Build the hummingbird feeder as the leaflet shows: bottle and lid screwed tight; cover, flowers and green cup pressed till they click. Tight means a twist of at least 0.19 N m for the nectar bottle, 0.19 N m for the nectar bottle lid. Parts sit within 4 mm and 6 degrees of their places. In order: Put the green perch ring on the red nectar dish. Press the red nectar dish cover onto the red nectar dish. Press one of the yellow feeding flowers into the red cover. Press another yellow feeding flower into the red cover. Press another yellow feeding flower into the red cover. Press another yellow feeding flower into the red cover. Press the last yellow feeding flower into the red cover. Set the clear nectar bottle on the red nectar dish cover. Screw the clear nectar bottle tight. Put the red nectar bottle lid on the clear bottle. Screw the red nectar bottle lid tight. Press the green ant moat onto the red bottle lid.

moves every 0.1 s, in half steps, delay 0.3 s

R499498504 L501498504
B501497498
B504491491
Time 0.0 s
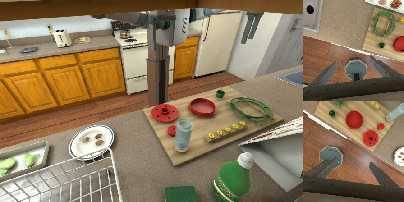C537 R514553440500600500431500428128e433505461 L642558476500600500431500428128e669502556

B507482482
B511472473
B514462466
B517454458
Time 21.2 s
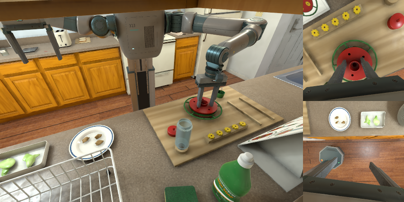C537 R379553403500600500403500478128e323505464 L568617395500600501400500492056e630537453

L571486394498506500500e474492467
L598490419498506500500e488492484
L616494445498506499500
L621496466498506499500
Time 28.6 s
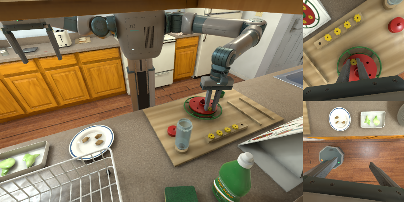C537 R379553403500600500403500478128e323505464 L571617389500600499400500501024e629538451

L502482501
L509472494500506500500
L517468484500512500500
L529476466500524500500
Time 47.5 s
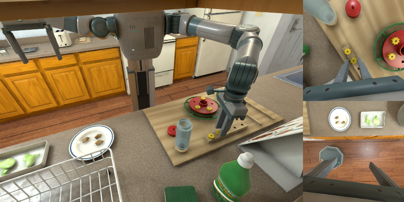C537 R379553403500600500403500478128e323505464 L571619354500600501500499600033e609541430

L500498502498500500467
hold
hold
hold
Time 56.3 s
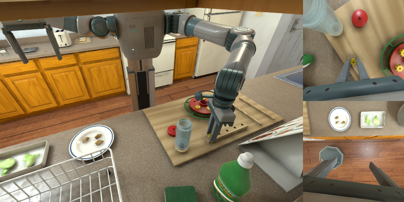C537 R379553403500600500403500478128e323505464 L561622350500600500500500600024e601542424

L496448602e565470548
L494458627e574472558
L494468644
L491474650
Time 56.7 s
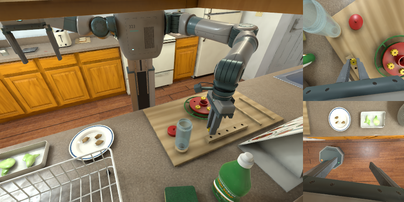C537 R379553403500600500403500478128e323505464 L560615355500600499500501600024e604539426

L492480652
L491486650
L492496644
L493506631e543500551
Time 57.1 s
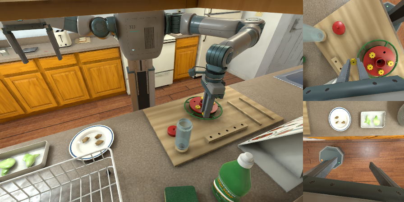C537 R379553403500600500403500478128e323505464 L559610375501600499500501600024e616535436

L493514615
L494518594
L496522569
L499522546
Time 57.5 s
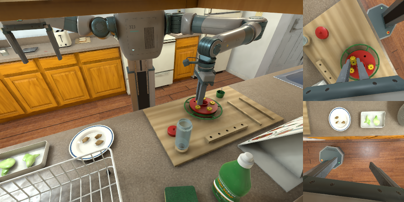C537 R379553403500600500403500478128e323505464 L557609396500600499500501600024e625535446

L500516525
hold
hold
L501500504
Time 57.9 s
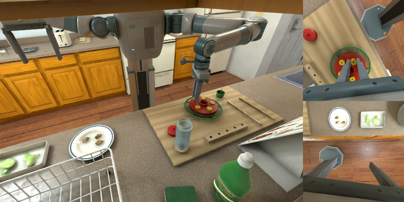C537 R379553403500600500403500478128e323505464 L556612406500600500500500600024e628536451

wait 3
L503502503
L503506503
L503510503
L502512501
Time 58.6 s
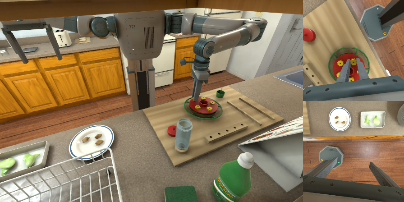C537 R379553403500600500403500478128e323505464 L556613407500600500500500600024e629537451

L500514502
L500514502
L500514502
L500514502
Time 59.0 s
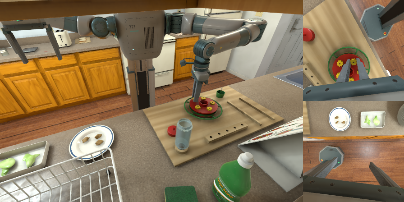C537 R379553403500600500403500478128e323505464 L557614407500600500500500600024e629538451

L502514501
L503516503
L503520503
L503526503
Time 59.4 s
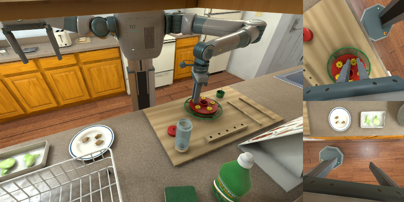C537 R379553403500600500403500478128e323505464 L556616407500600500500500600024e629539451

L503528503
L502500501
hold
hold
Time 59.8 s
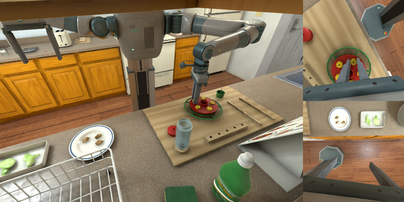C537 R379553403500600500403500478128e323505464 L556617407500600500500500600024e628540451

hold
hold
hold
L501498504500500500510
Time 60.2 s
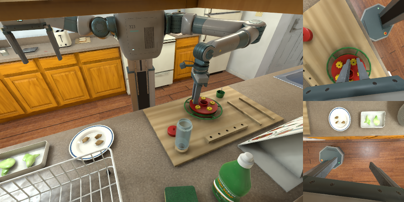C537 R379554403500600500403500478128e323505464 L556617407500600500500500600024e628540451

L501498504500500500509
L501490504
L500482502
L500468498
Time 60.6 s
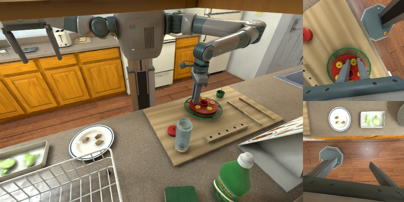C537 R379553403500600500403500478128e323505464 L556617407500600500500500600034e629540451

L496460491
L486458475
L474464459
L463474441
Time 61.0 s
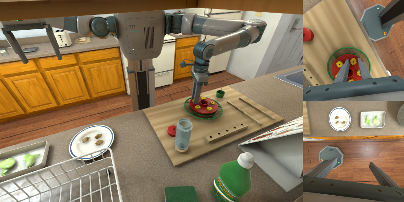C537 R379553403500600500403500478128e323505464 L556615407500600500500500600033e629539451

L456482430500500500540
L454488423498496500540
L454492423498490500534
L454494421498472500500e440494439
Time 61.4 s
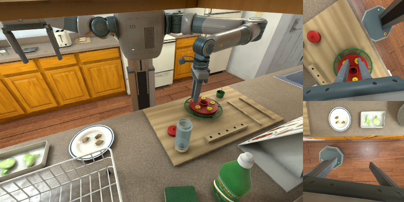C537 R379553403500600500403500478128e323505464 L553610402500600500500500600033e625536447

L452494423498452500500
L452494421498430500500
L452494421498416500500
L454494421498408500500
